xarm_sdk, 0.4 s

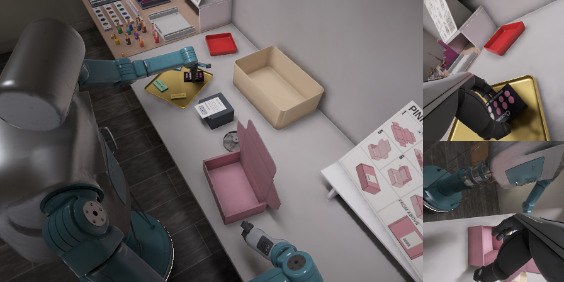R 471 -340 180, 39 30 -87, -57 82 3, 73, tips 15 3 124, 21 91 125, 4 90 125. L 573 524 21, 0 0 -100, -33 -94 0, 58, tips 15 -11 124, 21 -84 125, 4 -84 125. Base. Camera 229 -534 1030, 22 53 -81, 93 -38 1
right.set_servo_cartesian([470.9, -340.0, 180.3, 178.3, 29.8, -145.7])
right.set_gripper_position(647)
right.move_thumb(15.0, 2.6, 124.4)
right.move_index(20.8, 91.0, 125.2)
right.move_middle(4.0, 90.4, 125.1)
left.set_servo_cartesian([573.2, 523.8, 20.5, 179.9, 0.0, -19.3])
left.set_gripper_position(513)
left.move_thumb(15.1, -10.7, 124.3)
left.move_index(21.1, -83.7, 125.4)
left.move_middle(4.0, -83.6, 125.3)
base.move(0.0, 0.0, 0.0)

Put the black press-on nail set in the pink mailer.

right.set_servo_cartesian([470.9, -339.9, 180.3, 178.3, 29.8, -145.7])
right.set_gripper_position(646)
right.move_thumb(15.1, 2.7, 124.4)
right.move_index(20.7, 91.2, 125.1)
right.move_middle(4.1, 90.1, 124.9)
left.set_servo_cartesian([573.3, 524.0, 20.6, 179.9, 0.1, -19.3])
left.set_gripper_position(356)
left.move_thumb(15.2, -23.1, 123.5)
left.move_index(21.2, -76.2, 124.4)
left.move_middle(4.0, -77.2, 124.4)
base.move(0.1, -0.2, 0.0)
